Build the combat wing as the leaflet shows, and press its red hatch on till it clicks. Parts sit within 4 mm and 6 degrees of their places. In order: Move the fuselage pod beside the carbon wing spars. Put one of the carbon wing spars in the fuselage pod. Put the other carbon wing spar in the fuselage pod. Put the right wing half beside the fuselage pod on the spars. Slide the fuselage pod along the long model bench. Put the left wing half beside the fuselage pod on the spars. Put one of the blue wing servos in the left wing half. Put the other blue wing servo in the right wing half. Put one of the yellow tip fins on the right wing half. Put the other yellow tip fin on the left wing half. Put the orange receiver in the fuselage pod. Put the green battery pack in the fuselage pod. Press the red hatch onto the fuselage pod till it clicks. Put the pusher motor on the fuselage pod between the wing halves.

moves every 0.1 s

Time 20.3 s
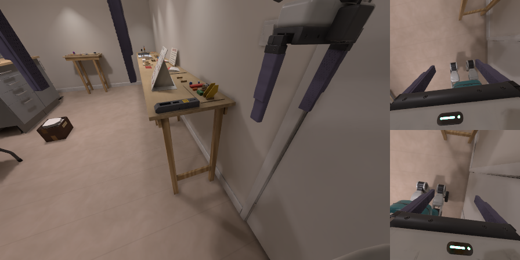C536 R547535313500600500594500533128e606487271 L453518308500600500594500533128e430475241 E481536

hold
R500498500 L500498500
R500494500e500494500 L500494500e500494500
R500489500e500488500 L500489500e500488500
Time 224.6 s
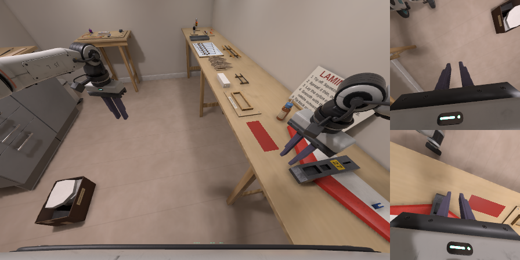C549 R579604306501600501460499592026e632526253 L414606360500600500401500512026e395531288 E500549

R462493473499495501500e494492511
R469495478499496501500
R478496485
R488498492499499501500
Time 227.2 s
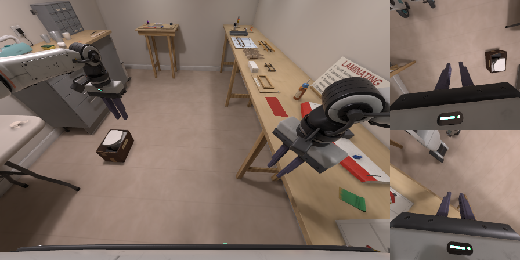C549 R564601296500600500455500589026e629522259 L414606360500600500401500512026e394531288 E500549

B445499524
B451499522
B457499518
R501500500 L501500501 B464500515
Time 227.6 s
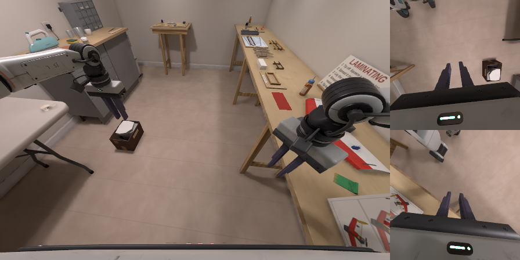C549 R564601296500600500455500589026e629523259 L414606360500600501401500512026e394531288 E500549

B472500512
R500500501 B481500508
B490500504
B496500500
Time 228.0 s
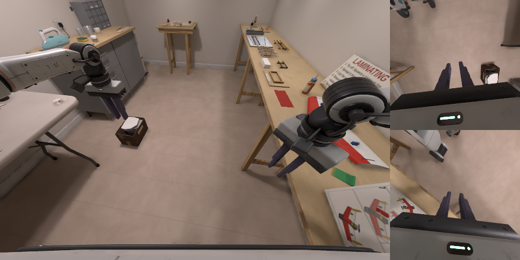C549 R564601296500600500455500589026e629523259 L414606360500600501401500512026e394531288 E500549

B493500494
B484500487
B474500480
L501498499 B465501473
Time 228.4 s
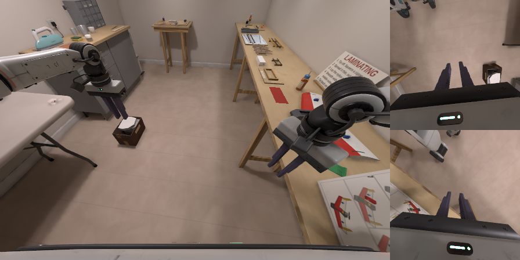C549 R564601295500600500455500589026e629522258 L414606360500600500401500512026e395531288 E500549

R501500499 B457501466
L501500500 B450502461
B444502456
B439503452
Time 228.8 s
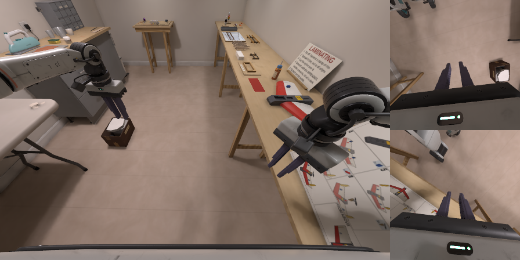C549 R565601295500600500455500589026e629523258 L415606361500600500401500512026e395531288 E500549

B436503449
B433503447
L500500500 B432503446
B432504446
